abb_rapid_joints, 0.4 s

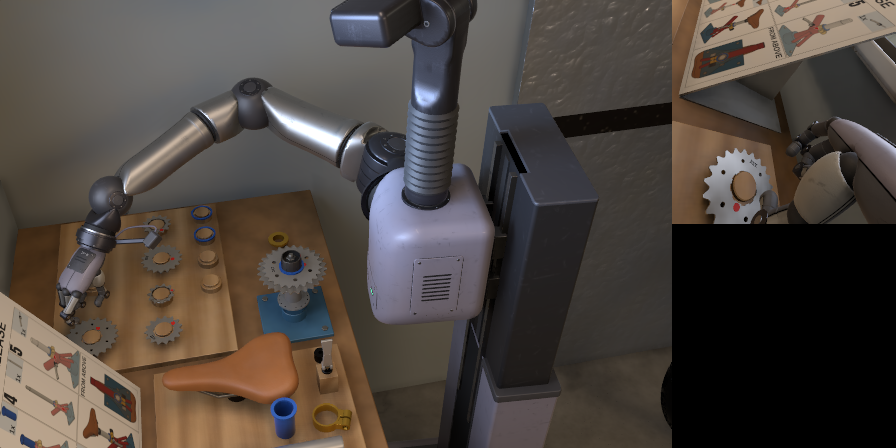R joints 101 45 68 85 -57 -34 -33, 586 -78 77, 8 13 -99, 55 82 15, 26, tips 13 13 91, 13 66 91, 6 37 62, -8 34 56. Torso joints 699. Base. Camera 274 850 1044, -8 -75 -65, -99 11 -1
MoveAbsJ [100.8,44.9,67.9,85.1,-57.4,-34.5,-32.9], vmax, fine, tool0;
g_MoveTo 26.0;
Set_thumb [13.0,12.7,90.7];
Set_index [13.3,65.8,91.3];
Set_middle [5.5,36.8,62.3];
Set_ring [-8.1,33.7,55.8];
Set_torso [698.7];
Set_base [0.0,0.0,0.0];

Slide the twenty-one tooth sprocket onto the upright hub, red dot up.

MoveAbsJ [102.4,38.8,64.9,80.1,-58.6,-39.0,-29.2], vmax, fine, tool0;
g_MoveTo 25.6;
Set_thumb [12.8,12.2,90.2];
Set_index [13.2,65.2,91.3];
Set_middle [5.5,36.7,62.2];
Set_ring [-8.1,33.7,56.0];
Set_base [-0.1,0.0,0.0];
